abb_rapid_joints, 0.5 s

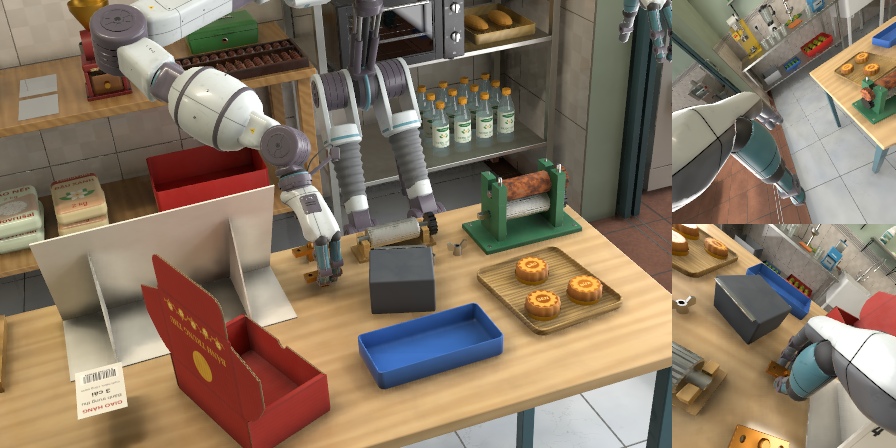R joints 96 70 -98 109 42 -45 60, 692 -375 36, 0 0 -100, 100 2 0, 18, tips 22 38 153, 30 76 155, 6 77 154. L joints 21 73 17 132 65 -83 36, 545 423 299, 0 0 -100, -100 0 0, 119, tips 21 14 152, 30 -130 154, 6 -130 154. Torso joints 481. Base. Camera 2026 -712 959, -83 23 -51, 31 95 -9
T_ROB_R: MoveAbsJ [95.5,69.5,-98.0,108.7,41.7,-45.2,60.2], vmax, fine, tool0;
T_ROB_R: g_MoveTo 18.2;
T_ROB_R: Set_thumb [21.6,38.0,153.0];
T_ROB_R: Set_index [30.1,76.2,154.6];
T_ROB_R: Set_middle [5.7,77.0,154.3];
T_ROB_L: MoveAbsJ [20.5,73.0,17.4,132.4,64.6,-82.5,35.8], vmax, fine, tool0;
T_ROB_L: g_MoveTo 119.0;
T_ROB_L: Set_thumb [21.4,13.5,151.9];
T_ROB_L: Set_index [29.9,-129.6,153.6];
T_ROB_L: Set_middle [5.8,-130.1,154.5];
Set_torso [481.0];
Set_base [0.0,0.0,0.0];

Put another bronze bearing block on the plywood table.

T_ROB_R: MoveAbsJ [95.9,69.8,-97.8,109.0,42.4,-45.6,59.6], vmax, fine, tool0;
T_ROB_R: g_MoveTo 24.8;
T_ROB_R: Set_thumb [21.4,35.8,153.0];
T_ROB_R: Set_index [30.1,80.5,154.7];
T_ROB_R: Set_middle [5.7,80.9,154.4];
T_ROB_L: MoveAbsJ [20.5,73.0,17.5,132.4,64.7,-82.5,35.8], vmax, fine, tool0;
